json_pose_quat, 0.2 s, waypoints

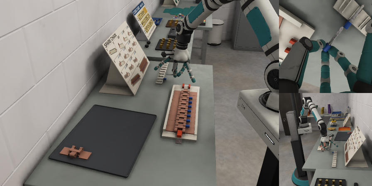R 296 -548 57, 12 0 -99, -59 -80 -7, 10, tips 0 -13 147, 108 -35 134, 8 11 147, -8 10 147, -110 -36 132. Base. Camera 632 745 703, -9 -86 -50, -99 11 -2
{"arm": {"position": [0.296, -0.548, 0.057], "rotation": [0.017, -0.948, 0.314, -0.058], "gripper": 0.010, "thumb": [0.000, -0.013, 0.147], "index": [0.108, -0.035, 0.134], "middle": [0.008, 0.011, 0.147], "ring": [-0.008, 0.010, 0.147], "little": [-0.110, -0.036, 0.132]}, "base": [0.000, 0.000, 0.000]}

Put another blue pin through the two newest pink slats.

{"arm": {"position": [0.264, -0.493, 0.057], "rotation": [0.014, -0.947, 0.318, -0.049], "gripper": 0.000, "thumb": [0.000, -0.012, 0.146], "middle": [0.006, 0.009, 0.146], "ring": [-0.006, 0.008, 0.146]}}
